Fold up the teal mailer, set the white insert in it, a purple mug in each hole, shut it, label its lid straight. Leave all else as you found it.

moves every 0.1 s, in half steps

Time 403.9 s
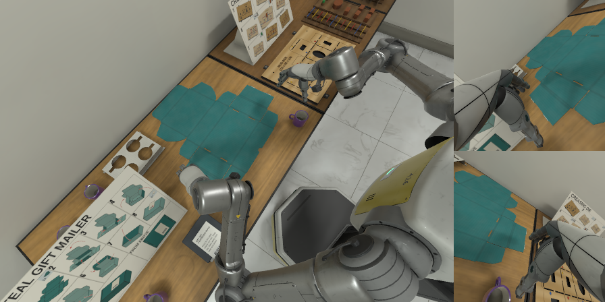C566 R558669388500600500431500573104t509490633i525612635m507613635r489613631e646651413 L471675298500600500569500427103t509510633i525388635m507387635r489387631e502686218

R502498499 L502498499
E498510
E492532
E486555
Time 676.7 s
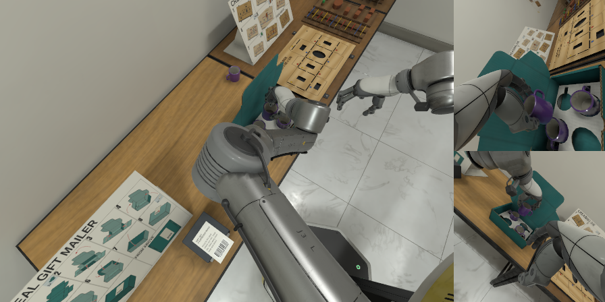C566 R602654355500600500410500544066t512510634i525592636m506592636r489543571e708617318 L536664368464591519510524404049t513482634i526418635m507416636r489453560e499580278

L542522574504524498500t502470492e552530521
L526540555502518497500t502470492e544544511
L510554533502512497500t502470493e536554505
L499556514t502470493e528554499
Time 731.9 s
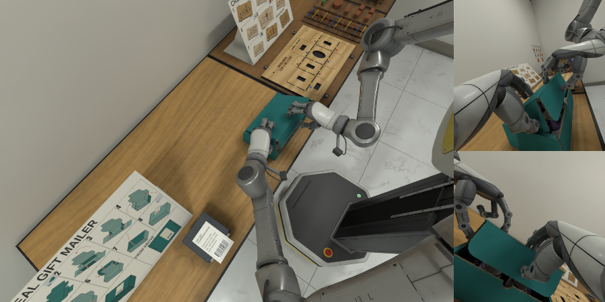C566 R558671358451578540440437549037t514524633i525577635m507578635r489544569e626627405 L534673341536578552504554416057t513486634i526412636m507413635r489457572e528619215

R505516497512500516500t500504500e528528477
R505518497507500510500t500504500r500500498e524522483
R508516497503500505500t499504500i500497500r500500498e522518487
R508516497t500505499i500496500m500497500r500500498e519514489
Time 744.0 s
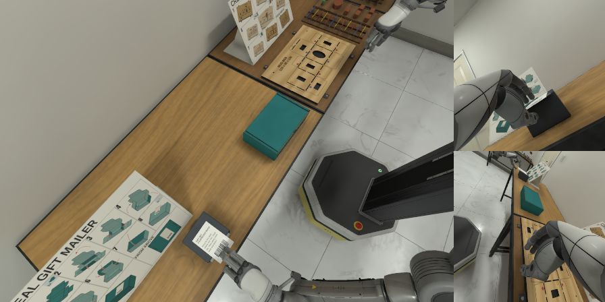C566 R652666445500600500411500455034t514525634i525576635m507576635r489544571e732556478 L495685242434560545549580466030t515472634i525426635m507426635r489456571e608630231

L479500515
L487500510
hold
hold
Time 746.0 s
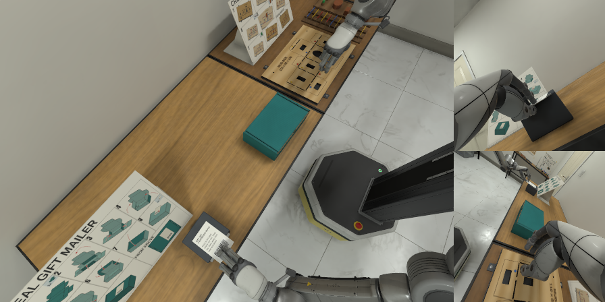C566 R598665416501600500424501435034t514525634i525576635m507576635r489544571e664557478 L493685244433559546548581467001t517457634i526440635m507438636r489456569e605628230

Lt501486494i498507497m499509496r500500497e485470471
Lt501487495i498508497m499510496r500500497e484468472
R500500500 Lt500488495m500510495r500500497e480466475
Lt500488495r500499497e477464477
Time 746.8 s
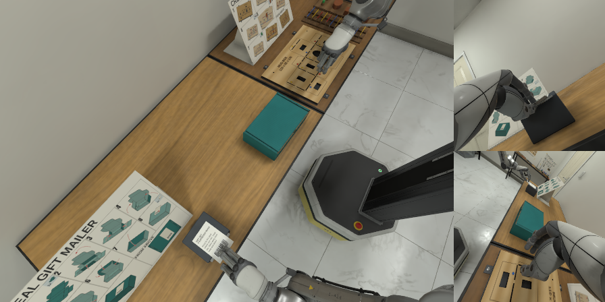C566 R594665414500600500426500433034t514525634i525576635m507576635r489544571e662558478 L493683243433559545548581467000t518454633i525441635m508441634r489455562e597614220

R415494455500488500500 L532466479t500489495i499508497e524452451
R413494452501488502500 L538454473t500489495m499506497r500499499e529446448
R413494452501488502500 L545444471t499489495m499505498
R412494454500490500500 L551438468t499489496i499506498
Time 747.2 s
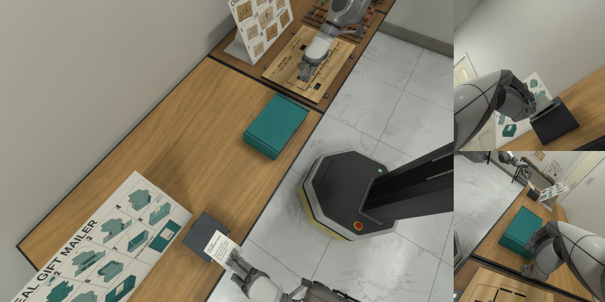C566 R574664403501600500432501426034t514525634i525576635m507576635r489544571e641556467 L502673237434560545549580466000t518455633i525442634m507443634r489454560e604602208

R413494456498490501500 L554432466t499489496
R418496456499490503500 L553426468t499488496
R434496463501490502500 L551432500t499488496
R451496473501494502500 L551446542t499488496
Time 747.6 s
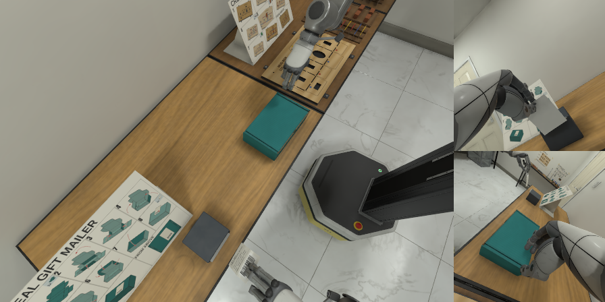C566 R557663394501600500438501421034t514525634i525576635m507576635r489544571e625554452 L513660235434560545550580466000t518455633i525442635m507443634r489454560e613586197

R471496487 L545468576502502503500t499488496i499506498e525482487
R492496498501498502500 L536488592t499488495i499507497e518512499
L530498601502502503500t499487495m499506498e517532506
L528500602504504502500t499487495
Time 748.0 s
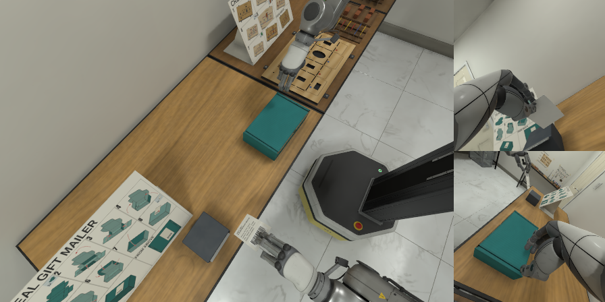C566 R554663393500600501439501421034t514525634i525576635m507576635r489544571e622554449 L520657255433558546548581467000t518455633i526443634m507443635r489454560e620586195

L530500601504504502500t499487495i498506498
L531502600t499487495m500506497
L531500600501502502500t499487495e519554521
L531500603502502503500t498487495i498507497e515556526
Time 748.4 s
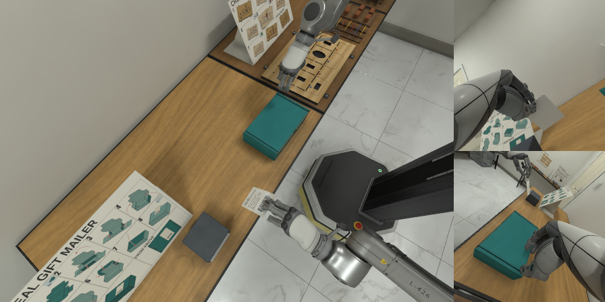C566 R554663393500600501439501421034t514525634i525576635m507576635r489544571e622554449 L526658277432556547546583467000t518455633i525442635m507443634r489454560e625597199

L530502601t498487495
R502500499 L530500601501502502500t498487495
L530500601503504501500t498487495
R503498501 L530502601503504501500t498487495e508564544
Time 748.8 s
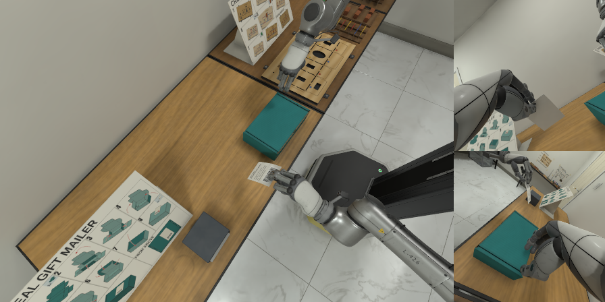C566 R554663393500600501439501421034t514525634i525576635m507576635r489544571e622554449 L532658300432555549544584468000t518455633i525442635m507443634r489454560e631612207

L530502601501502502500t498487495e503560547
L531502603501502502500t498487495
L531502603t498487495
L531502600501504502500t497487495
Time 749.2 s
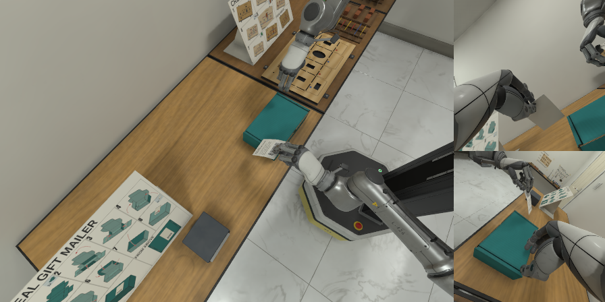C566 R554663393500600501439501421034t514525634i525576635m507576635r489544571e622554449 L538659322432553550543585468000t518455633i525442635m507443634r489454560e632625218

L531500600t497487495
L530502601503502501500t497487495
L530502601503502501500t497487495
L531502600501504502500t497487495
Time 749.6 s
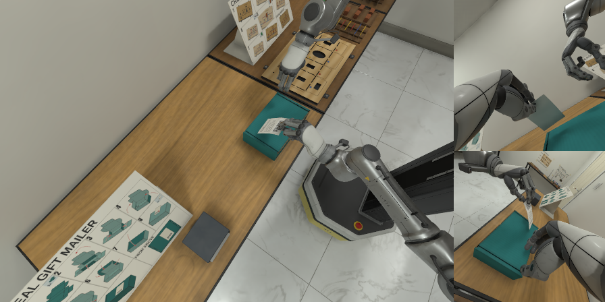C566 R554663393500600501439501421034t514525634i525576635m507576635r489544571e622554449 L544660345431551551541586469000t518455633i525442635m507443634r489454560e629636232

L530502598501504502500t497487495i499507498
L529502592t497487495
L525500578501502502500t497487495
L519500559t496487495
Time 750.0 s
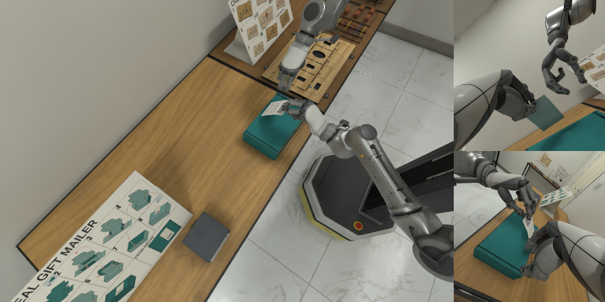C566 R554663393500600501439501421034t514525634i525576635m507576635r489544571e622554449 L549660364431550553539587469000t518455633i525443635m507443634r489454560e627643246

L513498534t496487495i499506497
L507498512t496487495
Lt496487495
Lt496487495
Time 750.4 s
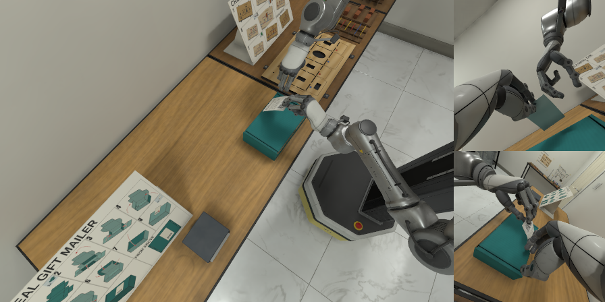C566 R554663393500600501439501421034t514525634i525576635m507576635r489544571e622554449 L550660366431550553539587469000t518455633i525443635m507443634r489454560e627645249

L502500499t496487495
R497500495 L502510496498502504500t496487495
R491502485 L505524492492502507500t496487495
R483504475 L504530491492500507500t496487495
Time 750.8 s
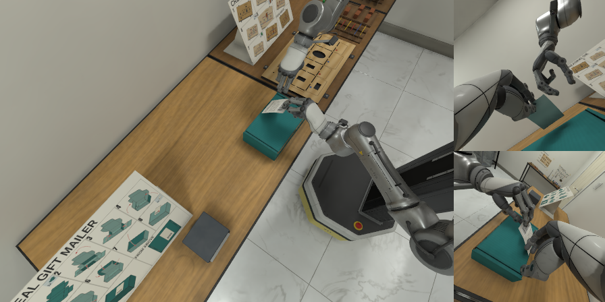C566 R553664391500600501439501421034t514525634i525576635m507576635r489544571e620554447 L550664365430550552536587466000t518455633i525443635m507443634r489454560e627645249

R477506469 L504528495t496487495
R470510462 L509526495t496487495
R466512455 L514524489t495487495
R465512453 L518524487t495487495
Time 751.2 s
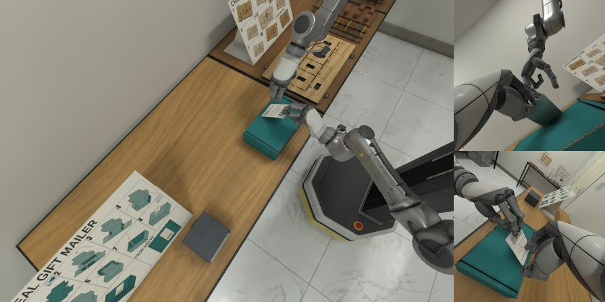C566 R545667382501600500439501421034t514525634i525576635m507576635r489544571e614557439 L552670363430549551536587465000t518455633i525443635m507443634r489454560e629645249

R467514452 L519526489t495487495
R473524462 L517526490t495487495
R483532475 L514524492t495487495
R492536486 L511518496t495487495
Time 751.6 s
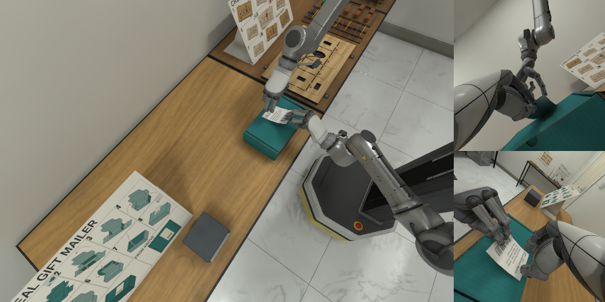C566 R540673375501600501439501421034t514525634i525576635m507576635r489544571e610563429 L555675361430550551536587465000t518455633i525443635m507443634r489454560e631645248

R500538496 Lt495487495
R502534499 Lt495487495
R503528501 Lt495487495
R503522501 Lt495487495
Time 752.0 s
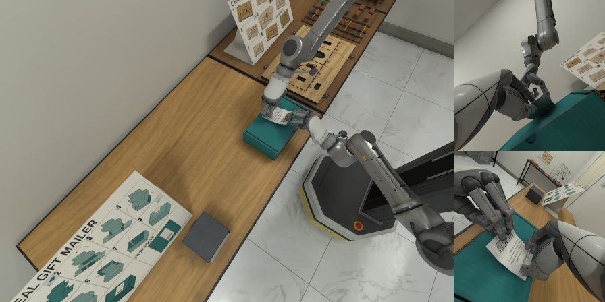C566 R539680374500600500439501421034t514525634i525576635m507576635r489544571e610571426 L555676361430550551536587465000t518455633i525443635m507443634r489454560e631645248

R503516501e506530499 Lt495487495
R503512501e507526500 Lt494488495
R504514502e505520497 Lt494487495
Re501516495 Lt494487495
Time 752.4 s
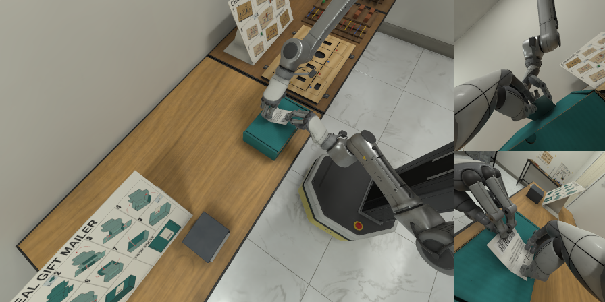C566 R539682374500600501439500421034t514525634i525575635m507576635r489544571e611575426 L555676361430549551536587465000t518455633i525443635m507443634r489454560e631645248

R504514502 Lt494487495i499506498
Ri500501500 L502498499t494487495
Ri500502501 Lt494487495
Lt495488496i499505498m499505498
Lt497495498i499502499m500502499
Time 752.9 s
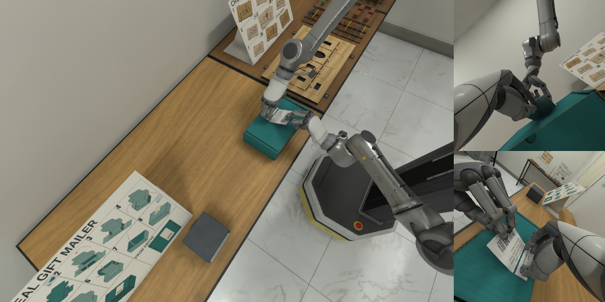C566 R539682374500600501439500421034t514525634i525575635m507576635r489544571e611575426 L555676361430549551536587465000t518455634i526443635m507443635r489454560e631645248

Lt500501500i499500500m501500500
Ri501503501 Li500499500m500499500
R504514502500500500500 Lt500501500
Li501499500m500498500
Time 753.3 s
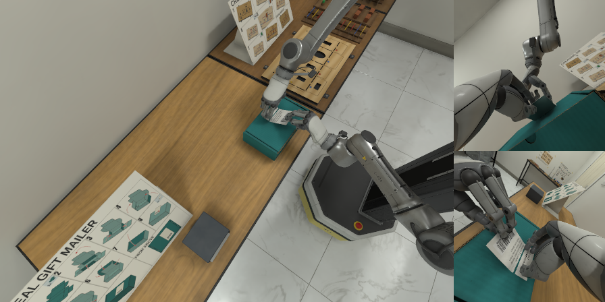C566 R539682374500600500439500421034t514525634i526575635m507576635r489544571e611575426 L555676361430549551536587465000t517457634i526442635m507442635r489454560e631645248

Lt500502500i500498500m500498500
Ri501504501 Lt499506500i500494500m500494500r500501502
Lt498512500i500490500m500490500r500502505
Lt497516499i500488500m500488500r500503507
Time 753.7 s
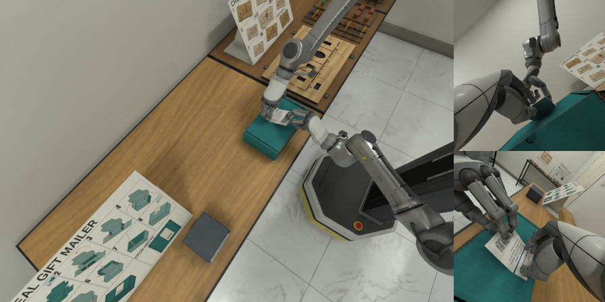C566 R539682374500600500439500421034t514525634i526575635m507576635r489544571e611575426 L555676361430550551536587465011t516463634i526435635m507436635r489455563e631645248

Lt497518499i500489501m500489501r500501506
Lt498514499r500500505
Rt500500501i500504500 Lt498510499
Lt499505500i500499500r500500502
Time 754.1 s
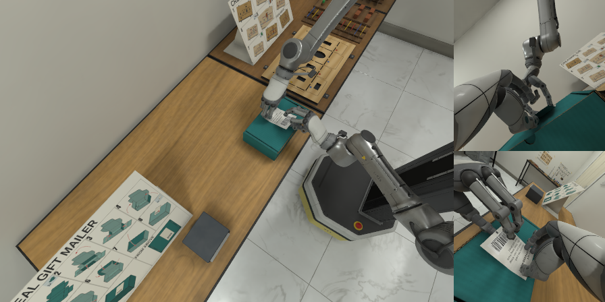C566 R539682374500600500439500421034t515526634i526576636m507576635r489544571e611575426 L555676362430549551536587466039t514480633i526425636m507425636r489456570e631645249

Rm499501501
Lt500500501r500500501
Rt500498500 Lt500498501
Rm500501501 L508500493t500497501
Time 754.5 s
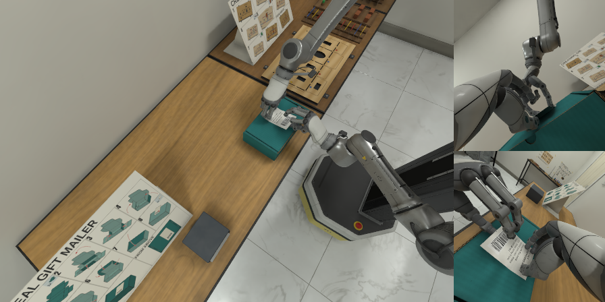C566 R539682374500600501439501421034t515526634i526578635m506576635r489544571e611575426 L555676361430549551536587466039t514480634i526424636m507425636r489456571e631645248

Ri500501500 L514502489t501497501
L523504484t500497500
Ri500501501 L529502478
Ri500500501 L538496470t500499499
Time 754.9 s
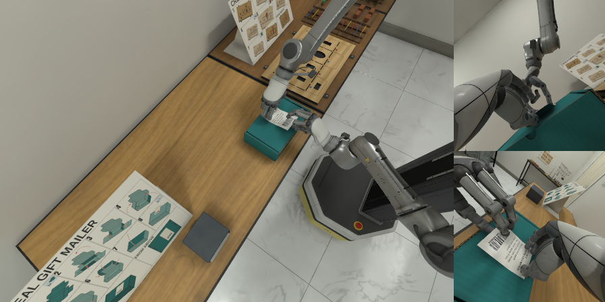C566 R539682374500600500439500421034t515526634i526578635m507575635r489544571e611575426 L558676359430549551535587466034t514475635i526424636m507425636r489456571e633644246

L544494465
Rm500502501 L530486449t500500499
Rt500498501i499500500 L498480434
Ri499499500 L470478425t500499500e481460437
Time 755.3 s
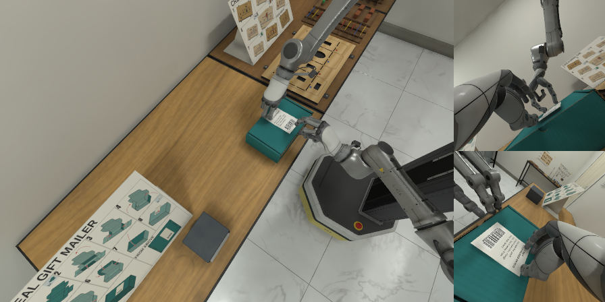C566 R539682374500600500439499421034t515527634i526578636m506576636r489544571e611576426 L563674348430550551536587465034t514475634i526424636m507425636r489456571e638639236

Rt499497501 L455478420
Rm501501500 L451474417
Rt499496501i500499500 L451474417
R507500503i500499500 L451472417
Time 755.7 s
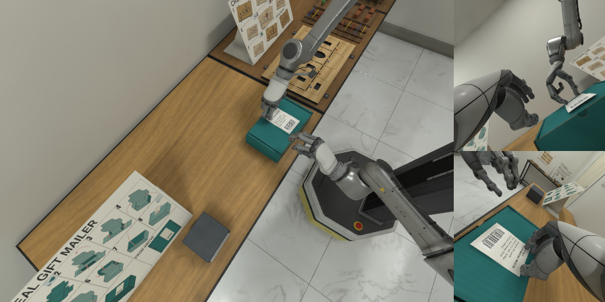C566 R539682374500600500439500421034t515526634i526577636m507576636r489544571e611575426 L553668329430550552536587465033t515474634i526424636m507425636r489456571e632629222

R510482501 L451474417e467444445
R522472489 L453474421
R538476473t500501500m499499500 L459474422
R539496472t500502499 L468476435
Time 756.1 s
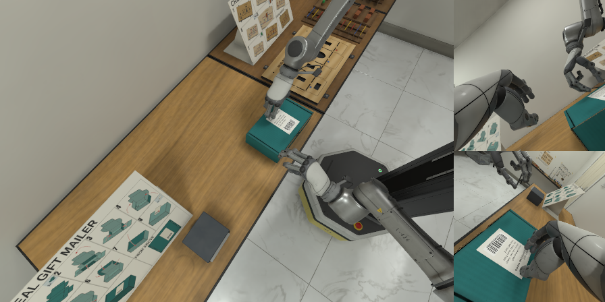C566 R543678371500600500439500421037t514523635i526576636m507577636r489544571e611570430 L542663312430550552536586465033t515474634i526424636m507425636r489456571e626616211

R532516479 L476482452
R517526490 L484492472
R508526498
R503518501
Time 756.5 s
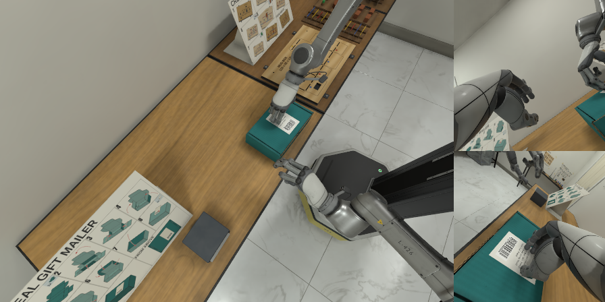C566 R547682368500600500439500421035t514524634i526576635m506576635r489544571e612574430 L538661305430550551536587465033t515474634i526424636m507425636r489456571e624611208

Rt500501500
R506500499
R510480497i500501500
R520472486t500501500m501501500
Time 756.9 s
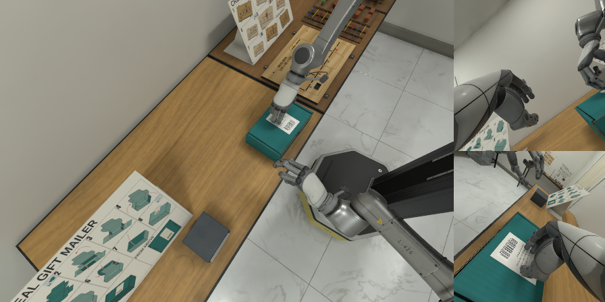C566 R548680368500600500439500421035t514525634i526576636m506576636r489544571e612572430 L538661305430550551536587465033t515474634i526424636m507425636r489456571e624612208

R536476474
R540496474 L506496499
R530516480
R516526488
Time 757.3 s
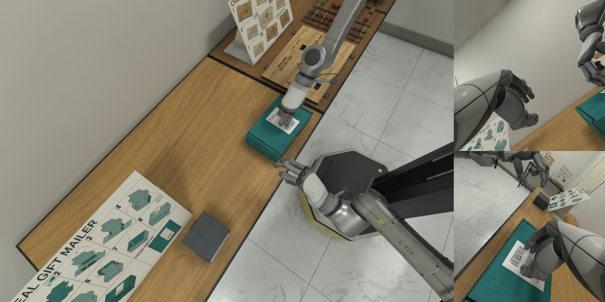C566 R555679363500600500439500421035t514526634i526577635m507577635r489544571e613572432 L538661304430550551536587465033t515474634i526424636m507425636r489456571e624611208

R507526496
R504518500m499500500
hold
hold
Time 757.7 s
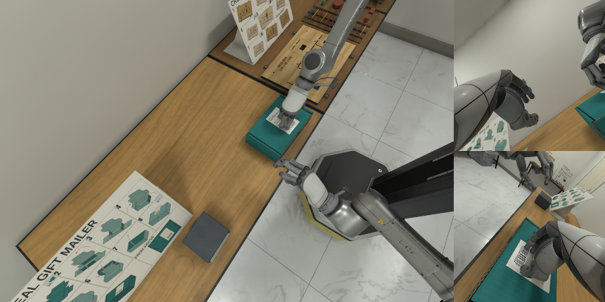C566 R555682362500600500439500421035t514525634i526576635m507576635r489544571e613574431 L538661305430550551536587465033t515474634i526424636m507425636r489456571e624611208

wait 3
Rm500500501 L501498502
hold
hold
R508496498
R510482494500502500500
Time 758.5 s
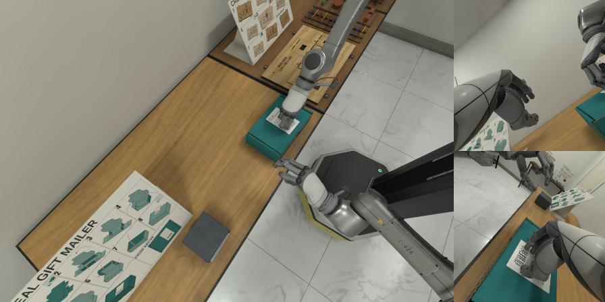C566 R556682362500600501439501421034t514525634i526576635m506576636r489544571e613574431 L538661305430550551536587465033t515474634i526424636m507425636r489456571e624612208

R512486486
R517500481500502500500
R515514486
R507520496m500500499
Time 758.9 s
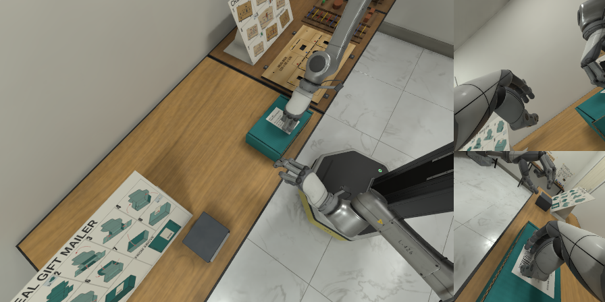C566 R558682358500600501438501422034t514526634i526576635m507576636r489544571e613574431 L538661305430550551536587465033t515474634i526424636m507425636r489456571e624612208

R503514501
hold
L501500502
Rt500499500
Rm501501501
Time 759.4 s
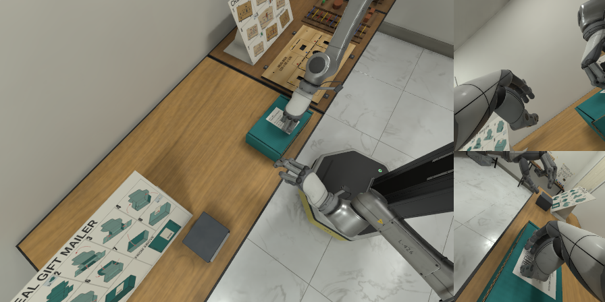C566 R558682358500600500438501422034t514525634i526576635m506576635r489544571e613575431 L538661305430550551536587465033t515474634i526424636m507425636r489456571e624612208

hold
R505508504t499497501i500503501m501504501
R505490504t499493501i500508501m500509501
R506470506t498488500i500513500m500514500
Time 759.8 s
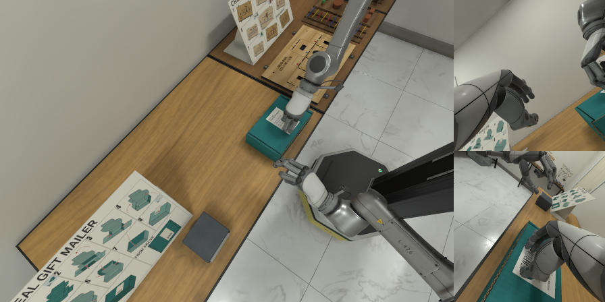C566 R558680359500600500438501422045t514520635i526581636m507582636r489544571e613574431 L538661305430550551536587465033t515474634i526424636m507425636r489456571e624612208

R516448516t498488500i500512500m500512500
R533440529t498490500i500509500m500509500
R553452550t499494500i500505500
R567470565
